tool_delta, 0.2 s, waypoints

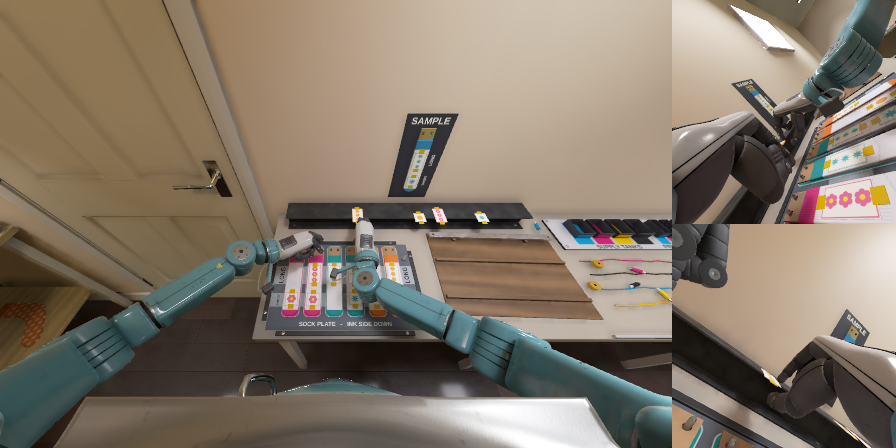R 75 563 456, 0 65 76, 12 -76 64, 9, tips 15 29 124, 15 64 126, 6 44 74. L -49 562 368, 51 81 29, -70 59 -41, 0, tips 21 -44 80, 18 -48 125, 6 -43 75. Base. Head 0 50. Camera 628, 0 77 64, 100 0 0

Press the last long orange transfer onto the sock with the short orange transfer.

R502508508500500500499t499500500i500500500m500500500 L500500500t500500500i500500500m500500500 B500500500 E500500
